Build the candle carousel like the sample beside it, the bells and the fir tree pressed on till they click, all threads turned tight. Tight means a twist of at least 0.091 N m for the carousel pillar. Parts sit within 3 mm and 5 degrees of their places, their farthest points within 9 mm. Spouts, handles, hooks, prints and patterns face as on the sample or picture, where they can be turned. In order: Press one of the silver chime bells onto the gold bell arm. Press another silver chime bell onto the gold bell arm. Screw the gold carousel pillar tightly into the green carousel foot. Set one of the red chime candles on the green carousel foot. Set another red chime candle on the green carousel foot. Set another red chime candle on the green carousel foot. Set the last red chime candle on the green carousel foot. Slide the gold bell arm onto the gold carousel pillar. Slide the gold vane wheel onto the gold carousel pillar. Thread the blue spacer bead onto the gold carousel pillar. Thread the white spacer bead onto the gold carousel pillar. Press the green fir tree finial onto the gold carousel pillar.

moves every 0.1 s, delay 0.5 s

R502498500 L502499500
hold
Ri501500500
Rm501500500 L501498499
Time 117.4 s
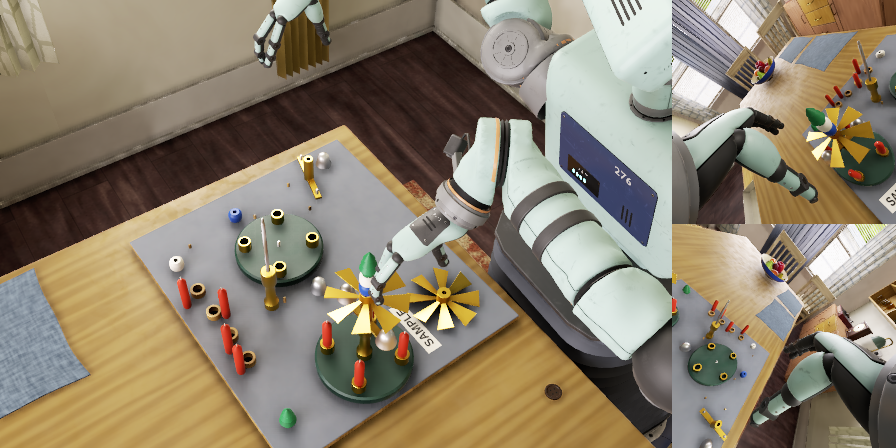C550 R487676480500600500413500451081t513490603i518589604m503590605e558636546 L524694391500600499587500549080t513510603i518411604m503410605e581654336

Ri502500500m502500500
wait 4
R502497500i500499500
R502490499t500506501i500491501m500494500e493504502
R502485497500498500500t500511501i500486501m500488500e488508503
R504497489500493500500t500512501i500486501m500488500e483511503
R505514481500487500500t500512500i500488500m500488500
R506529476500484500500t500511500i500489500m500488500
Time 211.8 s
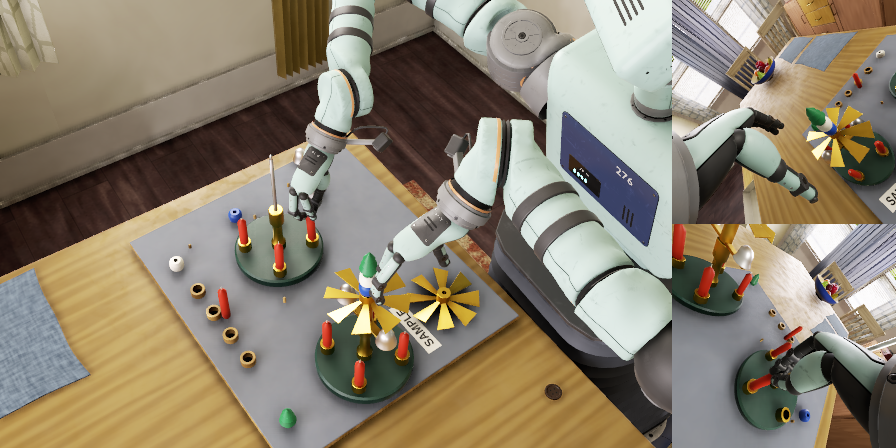C550 R491735453499600500434499425000t512533604i520542605m506549606e519669540 L524694390500600499587500549080t513510603i518411604m503410605e581654336

hold
Rt504513496m499490496
Rt503507498i499497499m500492497
R500510502t503506499m500493498
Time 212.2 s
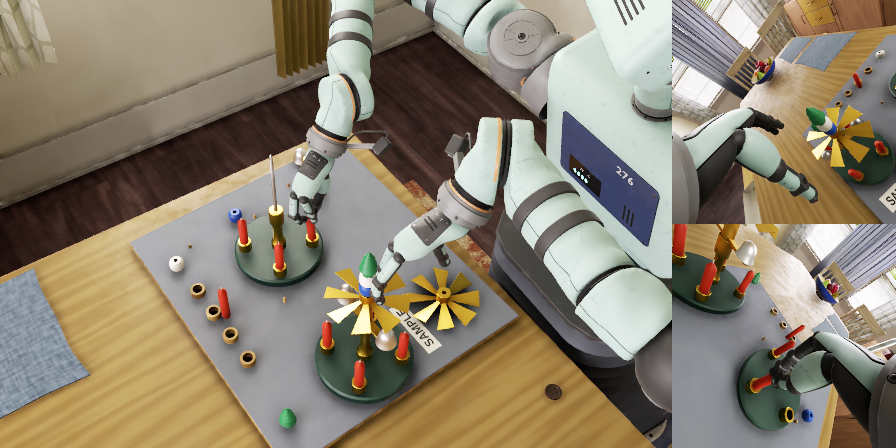C550 R491737452499600500434499425000t511534604i520540605m505550606e518670540 L525694390500600499587500549080t513510603i518411604m503410605e581654336

R501508503
R502505503
R502505503
R502505502
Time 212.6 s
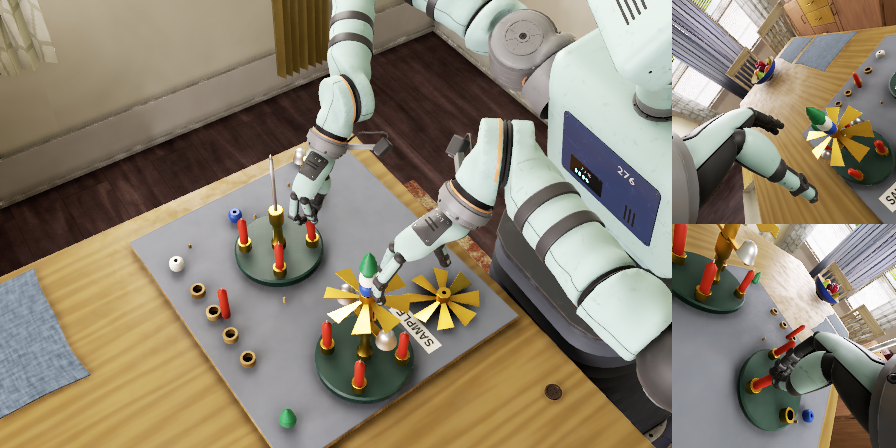C550 R492737452499600500434499425000t510534603i520540604m505550606e518670540 L525694390500600500587500548080t513510603i518411604m503410605e581654336

hold
hold
R502501501t502504499i499499500m500494498
R502498500t501501500m500498500
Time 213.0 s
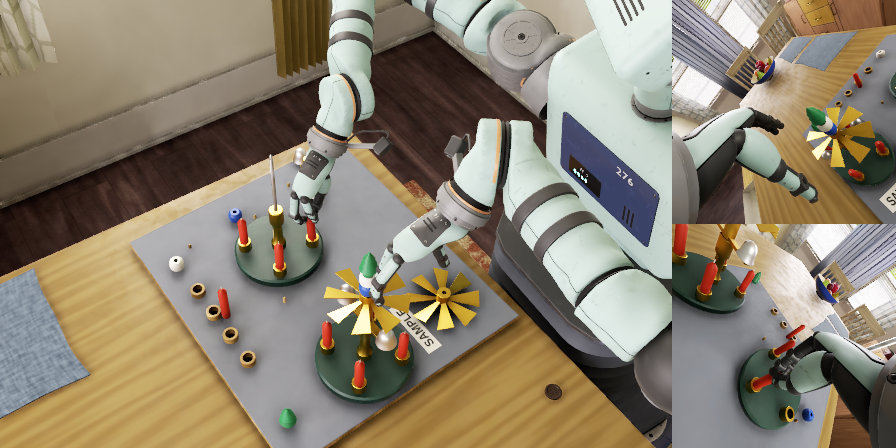C550 R492737453499600500434499425000t511534604i520540605m505550607e519670540 L524694390500600500587500549080t513510603i518411604m503410605e581654336

R502498500t500499500i500501500m500501500
Rt500499500i500501500
R502498500t500498500i501503500m500502500
R501496500t500497500i501504500m500503500
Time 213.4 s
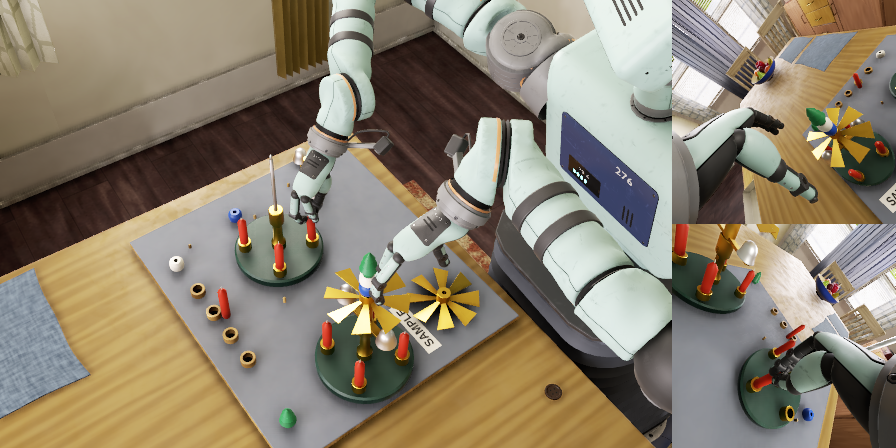C550 R492737453499600500434499425000t511534604i520540605m506551607e519669540 L524694390500600499587500549080t513510603i518411604m503410605e581654336

R500488498500498500500t501494500i501510500m500506499
R499479496500496500500t501488500i501517501m500509498
R496471488500490500500t502488501i501517501
R492466479500485500500i500513500m500503499
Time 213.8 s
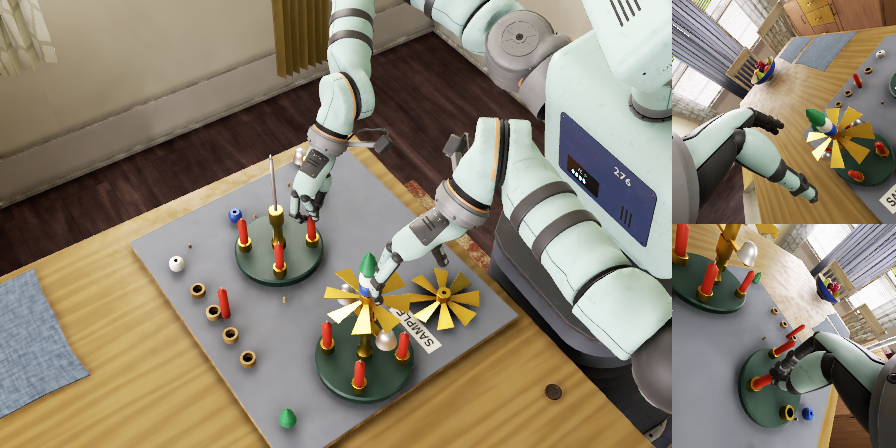C550 R492736453500600500434500425000t511533604i520540605m505552607e519669541 L524694391500600499587500549080t513510603i518411604m503410605e581654336

R487468471500482500500t501496500
R483474467500482500500
R477481466500482500500e475506467
R472488467500481500500e476508464
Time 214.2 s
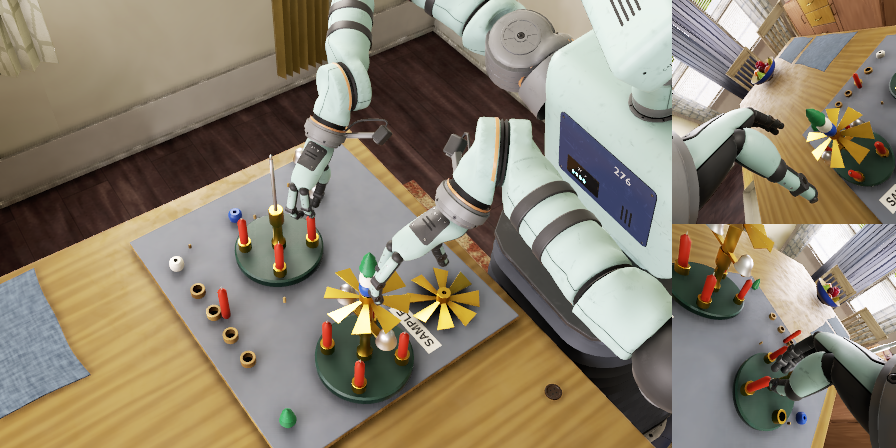C550 R491730452500600500438500421017t511525604i521550605m506559606e520667541 L524694391500600499587500549080t513510603i518411604m503410605e581654336

R468495468499481501500
R464503470499482501500
R462510474500482501500
R464518478500483501500
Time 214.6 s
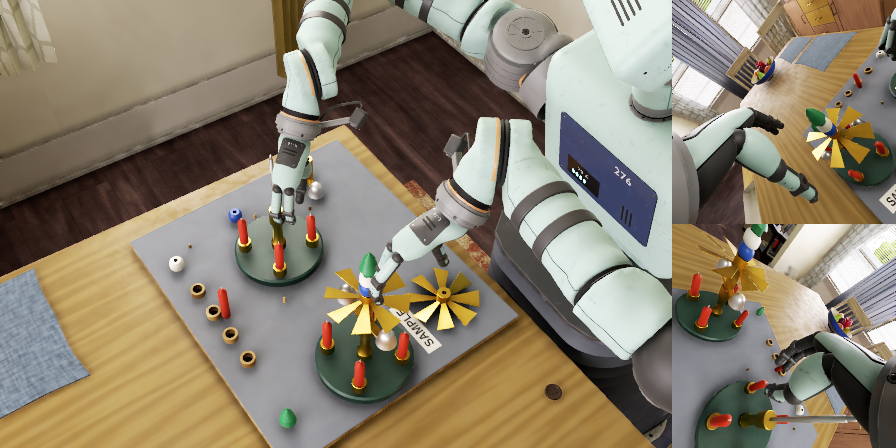C550 R484718439500600501461501408028t513519604i520560605m506561605e513667533 L524694390500600499587500549080t513510603i518411604m503410605e581654336

R475532486500485501500
R487543493500487501500
R495538498500491501500
R499526500500494501500
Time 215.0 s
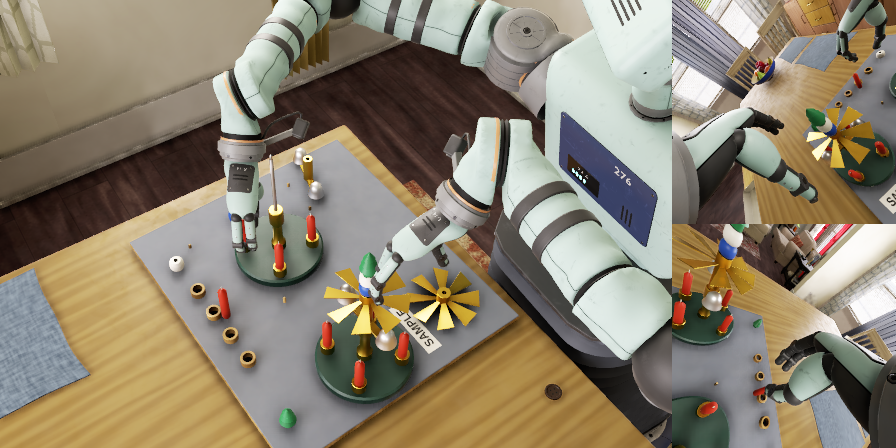C550 R468717425501600500490500401029t513519604i520560605m506561605e503673516 L524694391500600499587500549080t513510603i518411604m503410605e581654336

R501512500
hold
hold
R501499501
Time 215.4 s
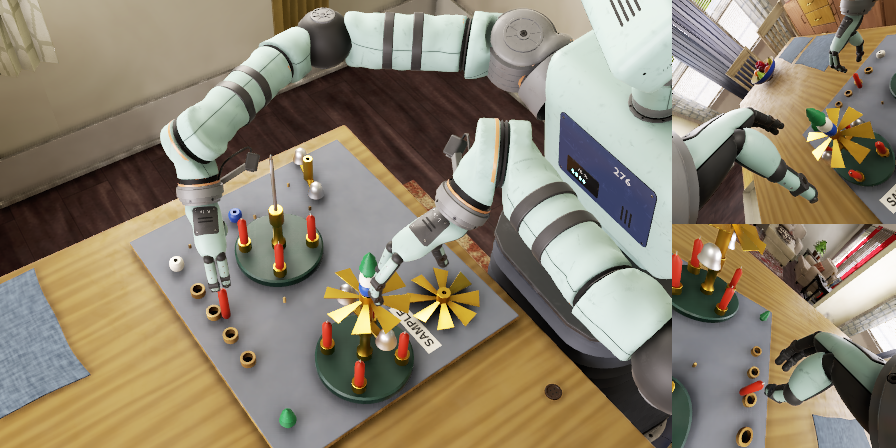C550 R458732419501600500512500401029t513519604i520560605m506561605e498685500 L524694390500600499587500549080t513510603i518411604m503410605e581654336

R501500501t500502500i500497500m500498500
R501505501t500505500i500495500m500495500
R501511500i500495500
R501515500t500504500i500495500m500495500e500506495
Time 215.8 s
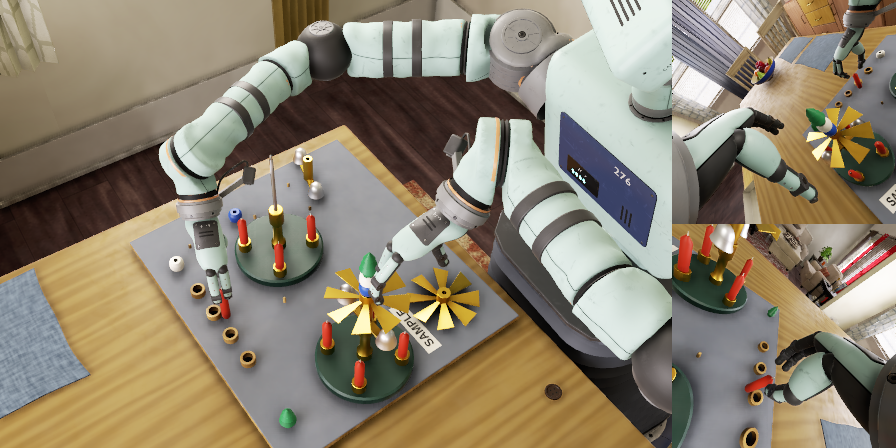C550 R458737419500600500516500401029t513519604i520560605m506561605e498689498 L524694391500600499587500549080t513510603i518411604m503410605e581654336

R501515500t500503500i500495500m500495500
R501510500t500503500i500495500m500495500
R502505500t500503500i500495500m500495500
R502502500t500504500i500494500m500495500
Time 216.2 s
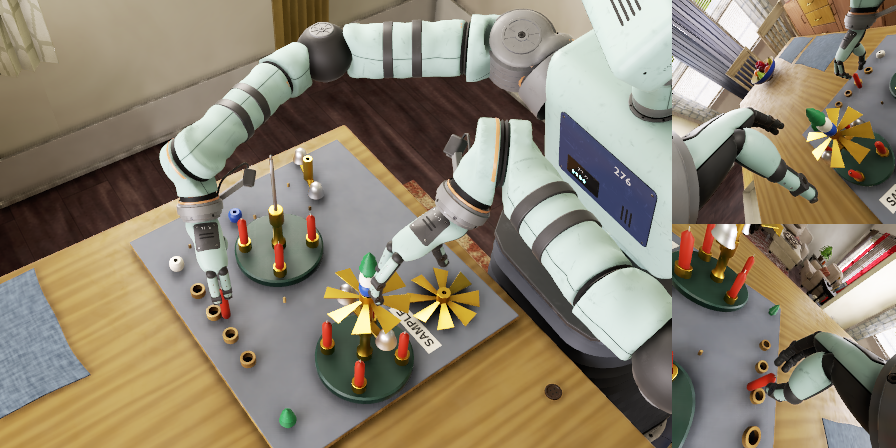C550 R458739420500600500516500401023t513522604i520556605m506558605e498690498 L524694390500600499587500549080t513510603i518411604m503410605e581654336

Rt500504500i500494500m500495500
Rt500499500i499494500m500499500
Rt500503499i499498499m500499499
Rt501508497i498498498m500497498
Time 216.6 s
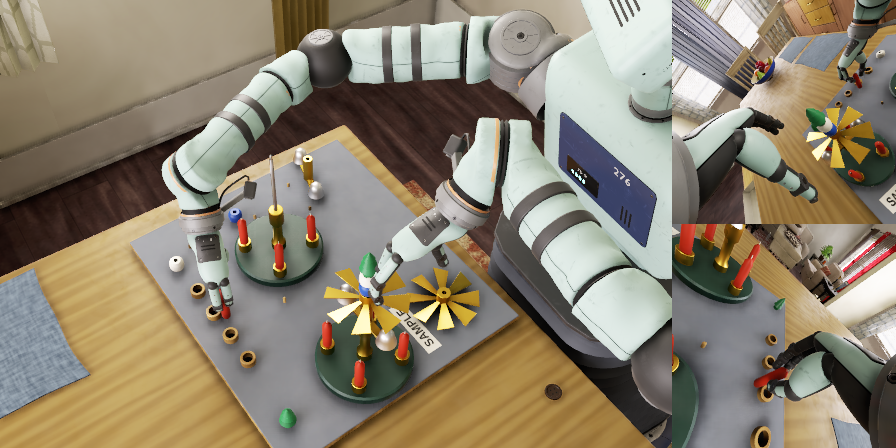C550 R458745419500600500516500401013t513526604i520551605m505552605e498692497 L524694390500600499587500549080t513510603i518411604m503410605e581654336

Rt501510497
Rt501507498i499498499m500498499
hold
hold
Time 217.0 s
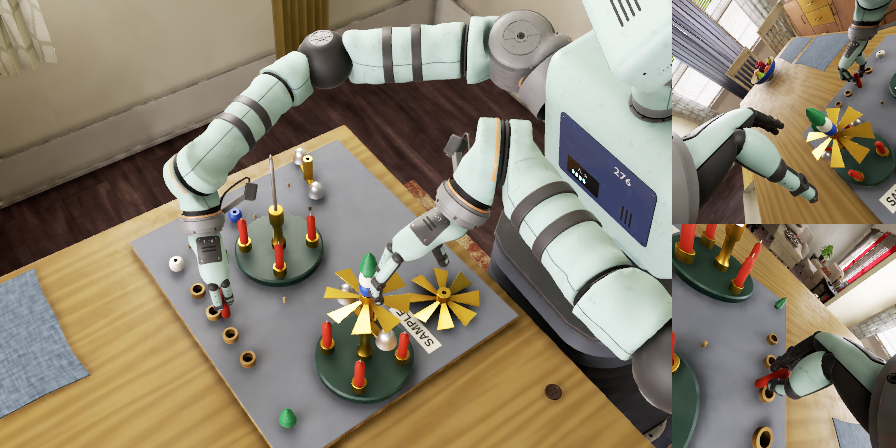C550 R458746419500600500516500401009t513526605i521546606m506548605e498693497 L524694390500600499587500549080t513510603i518411604m503410605e581654336

hold
R501489500i500496499m499497499
R500479502
R494471507500503500500i499496498
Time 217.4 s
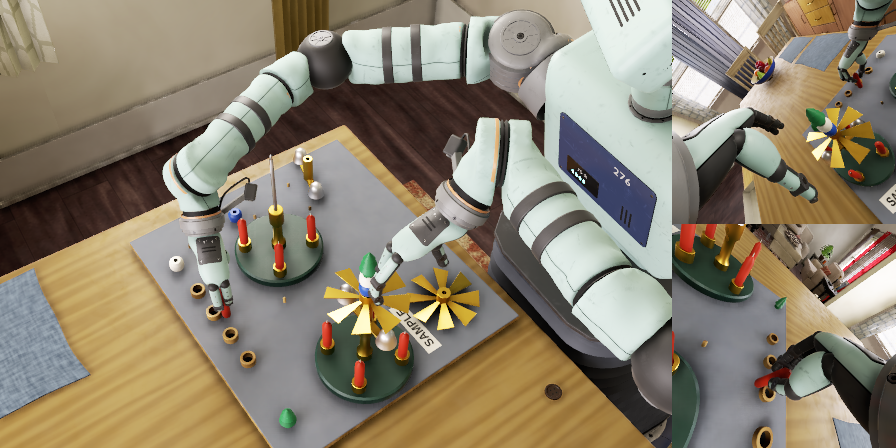C550 R458746419500600500516500401008t513528604i520547606m506549605e498693497 L524694390500600499587500549080t513510603i518411604m503410605e581654336

R486467514500506500500t500507498m500496498
R481475527500511500500
R481486539500515500500
R492492547500516500500m500497499
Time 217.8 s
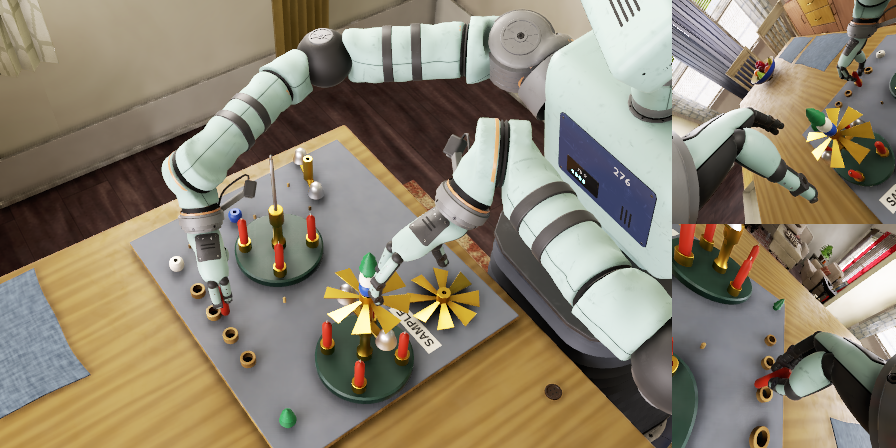C550 R457743420500600500516500401007t513528604i520547606m505549605e498692498 L524694390500600499587500549080t513510603i518411604m503410605e581654336

R505493550500516500500t500508498e515485548
R516493549500516500500t501509498i499495499m500496499
R524493546500516500500
R531495541501516500500m500495498
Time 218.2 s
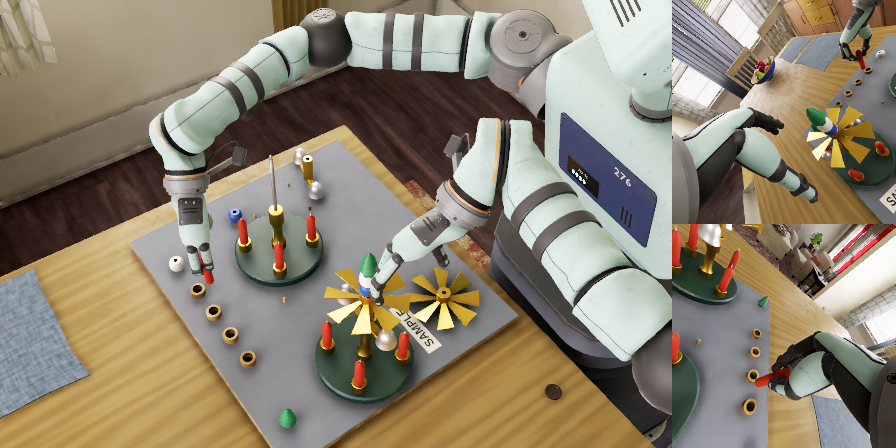C550 R451732429500600500503500400007t513528604i520547605m505548605e499686502 L524694390500600500587500548080t513510603i518411604m503410605e581654336

R538497534501516499500
R543501525500516499500
R543506517500514499500
R531511510500509499500
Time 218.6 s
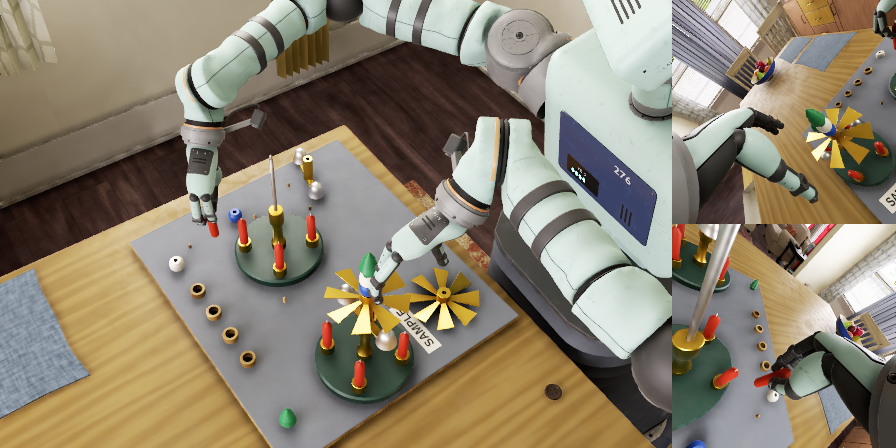C550 R453730451500600499478499403007t513528604i520547605m505549605e506679524 L524694391500600499587500548080t513510603i518411604m503410605e581653336

R517513504500504499500
R507509501
hold
R501499499500500500500
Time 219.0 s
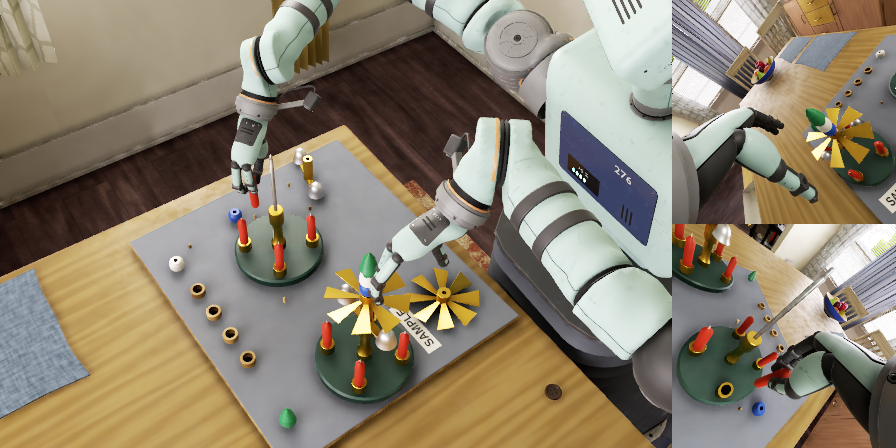C550 R470730464499600500454500411007t513528604i520547606m506548605e520669542 L524694391500600500587500549080t513510603i518411604m503410605e581654336

hold
R502498500
hold
hold
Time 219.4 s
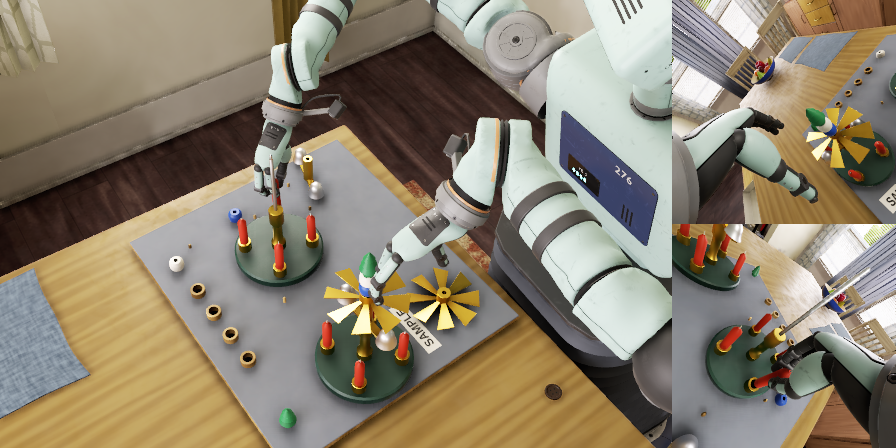C550 R476735466500600500449500414007t513528604i520547606m506548605e525667545 L524694391500600499587500549080t513510603i518411604m503410605e581654336

R502501499500500502500
R502503498500500503500
R502503499
R502502499500500501500
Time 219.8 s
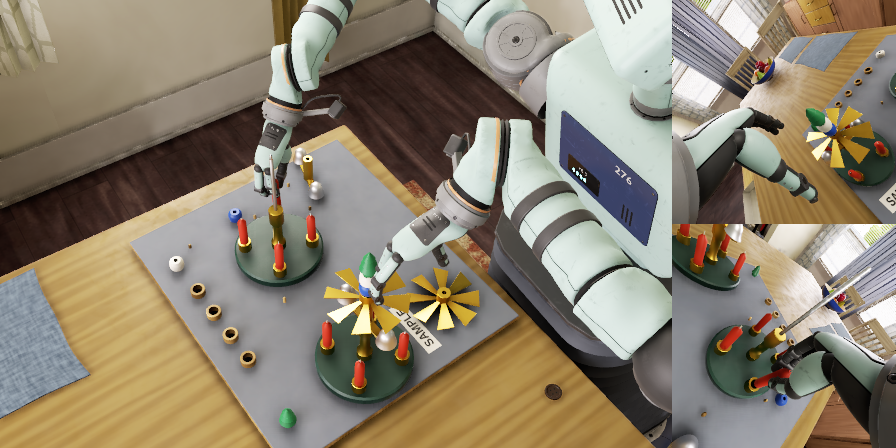C550 R476735466500600500449500414007t513528604i520547606m506548605e525667545 L524694391500600499587500548080t513510603i518411604m503410605e581654336

R501502499
R501502500
R501502500
R501503500
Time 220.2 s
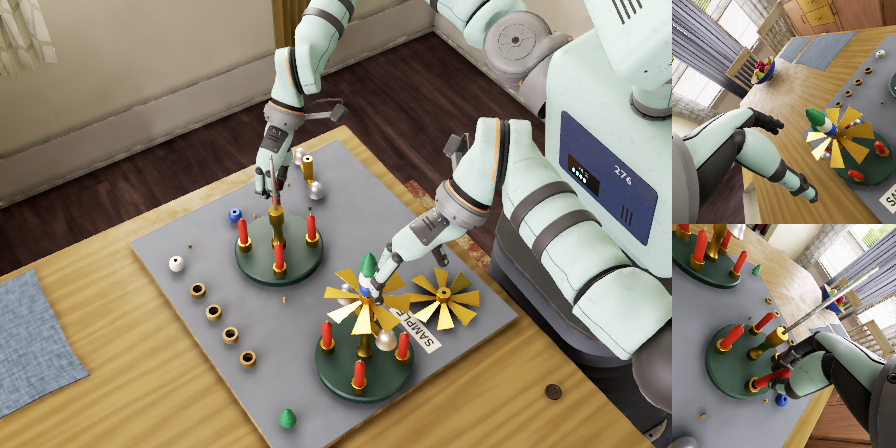C550 R477736466498600500449499414007t513528604i520547606m506548605e525667545 L524694391500600499587500549080t513510603i518411604m503410605e581654336

hold
hold
R501506500t500506498i500497499m500497499
R501511500t500502500i500499500m500499500
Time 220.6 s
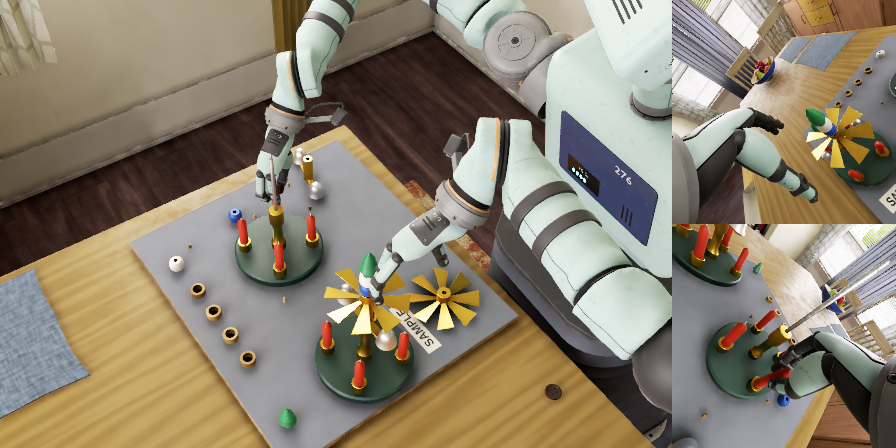C550 R477738466497600500449498414007t513528604i520547606m506548605e524668545 L524694391500600499587500549080t513510603i518411604m503410605e581654336

R501508500t500499500i500501500m500501500
R501500500t500499500i499501500m500502500
R501485500500500499500t500498500i499502500m500502500
R501472500500500498500t500498500i500502500m500503500
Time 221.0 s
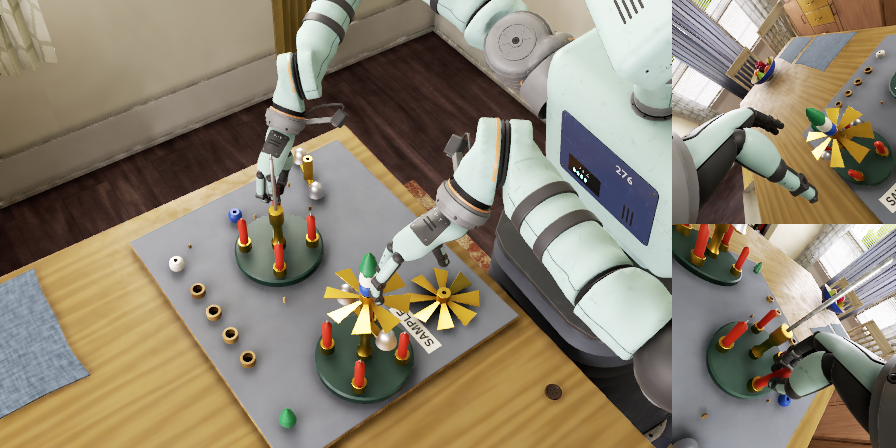C550 R477738466497600500449498414007t513528604i520547606m506548605e524668545 L524694391500600499587500549080t513510603i518411604m503410605e581654336

R502475500500500498500t500496500i500506500m500505500
R501484500i500507500
Rt500499500
R501497499i500502500
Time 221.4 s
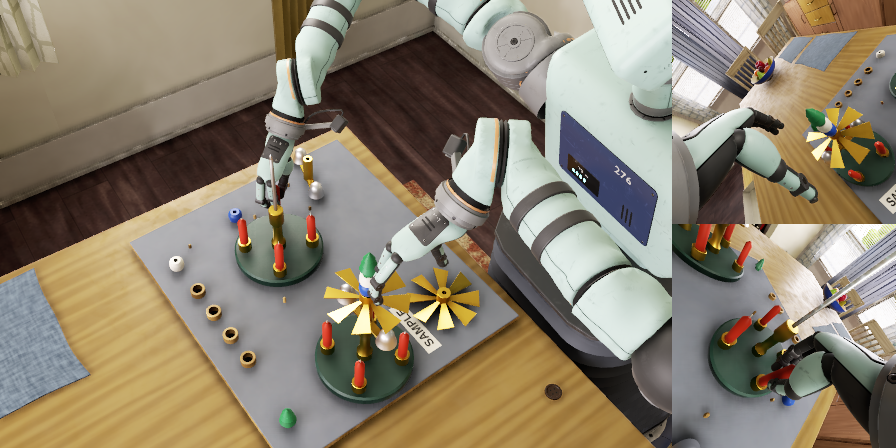C550 R476740466498600500449499414010t512526605i520548606m506550605e523669545 L524694391500600499587500549080t513510603i518411604m503410605e581654336

hold
hold
R501499501t500504500i500495499m500497500
R500499502t500506500i500493500m500495500
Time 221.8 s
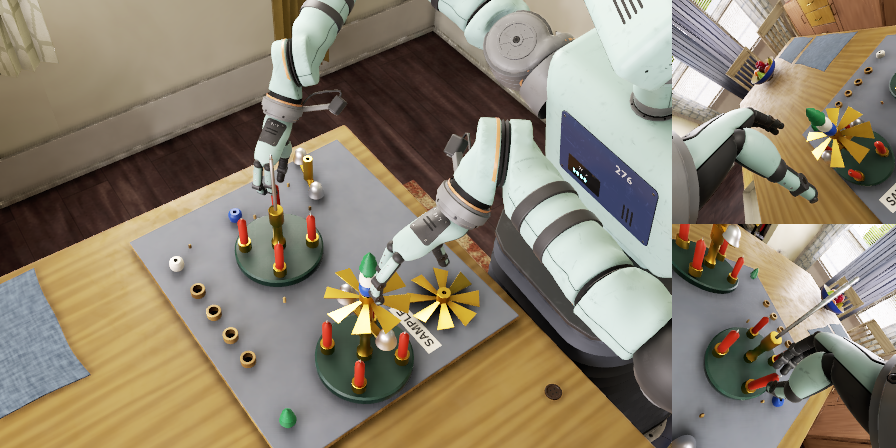C550 R476732466500600500449500414019t512523605i520554606m506554605e525666546 L524694391500600499587500549080t513510603i518411604m503410605e581654336

R500499501t500506500i500494500m500495500
R501499500t500505500i500494500m500495500
Rt500505500i500493500m500495500
Rt500505500i500493500m500495500
R502499499t500501500i500498499m500495500
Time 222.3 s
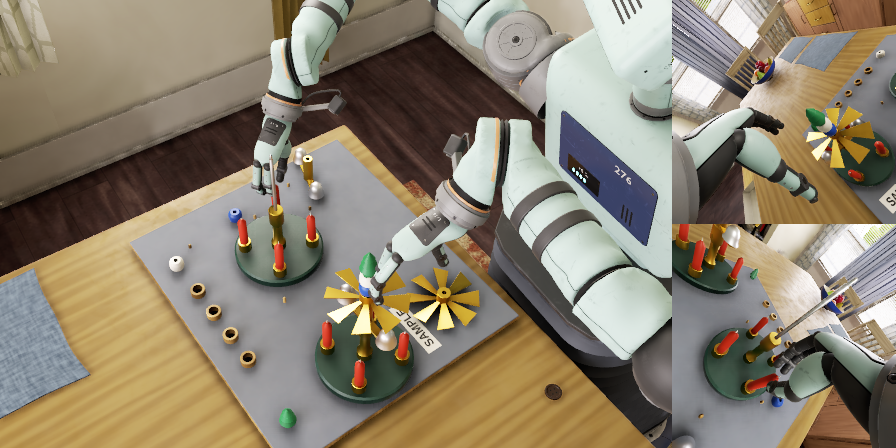C550 R476732466500600500449500414018t512524605i520554606m506554605e525666546 L524694391500600499587500549080t513510603i518411604m503410605e581654336

R502500499t501506497i499496498m499497498
R501502499t501510496i499496498m499497497
R501504500t501512496i499495499m499495497
R501506500
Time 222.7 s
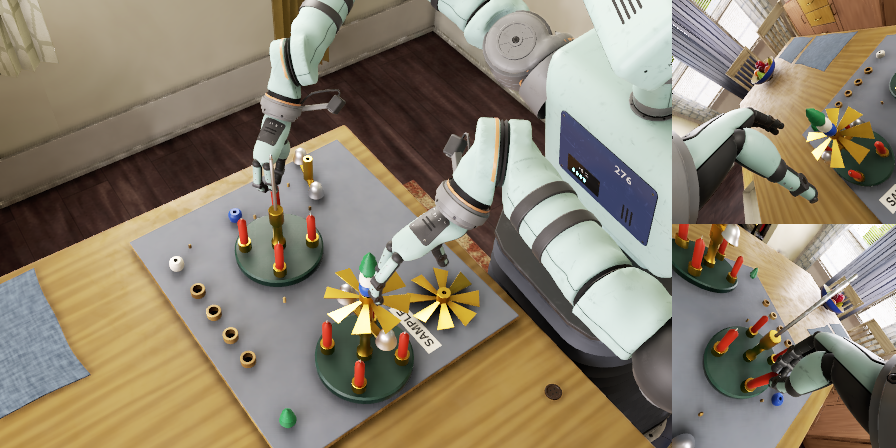C550 R476732466500600500449500414005t512530605i520547606m506548605e525666546 L524694391500600499587500549080t513510603i518411604m503410605e581654336

R501508500
R501510501t502510497i498495498m500493497
R501512501
R501513501
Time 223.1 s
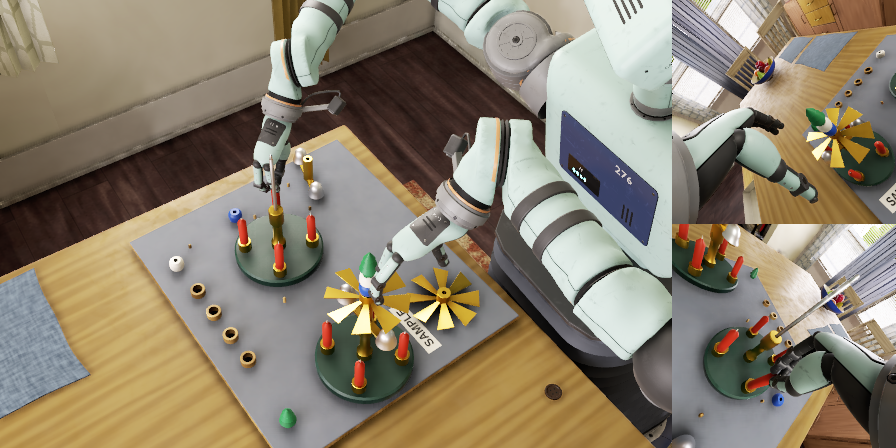C550 R476733466500600500449499414002t512531604i520543605m505547606e525666546 L524694391500600499587500549080t513510603i518411604m503410605e581654336

R500514502
R500515502
R500515502
hold
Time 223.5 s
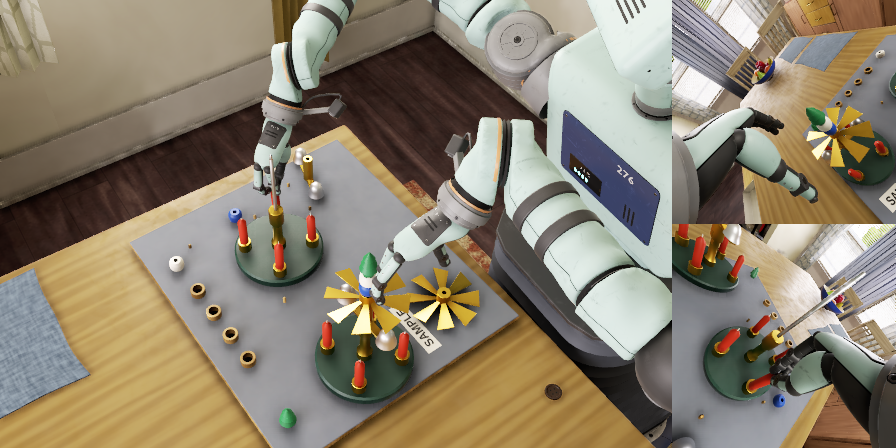C550 R476734466499600499449499414000t512532604i520543606m505548606e525667545 L525694390500600499587500549080t513510603i518411604m503410605e581654336

R501510502
hold
R500511502501500499500
R500509502t502508498m500495498
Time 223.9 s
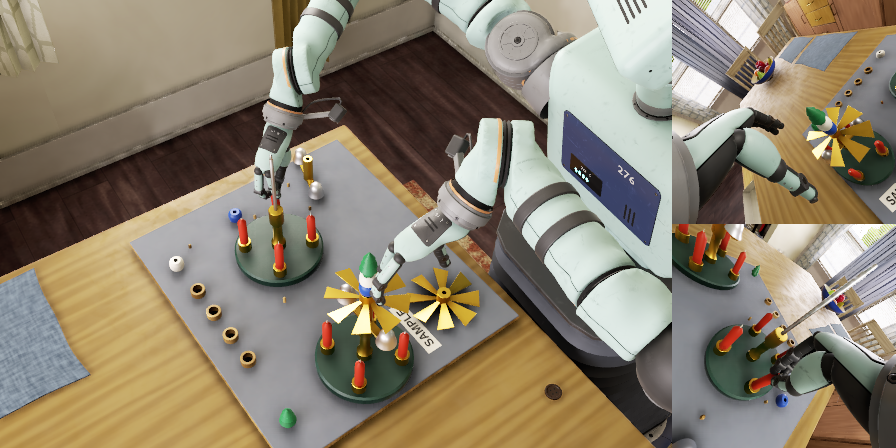C550 R476736466499600499449499414000t511532604i520543606m505548606e524668545 L525694390500600500587500549080t513510603i518411604m503410605e581654336

R501504502t501503499i500499499m500498499
R501499501t500499500i500501500m500501500
R501498501t500498500i500501500m500501500
Rt500498500i500502500m500502500
R502498500t500497500i500503500m500503500
R502496500t501494500i500508500m500506500
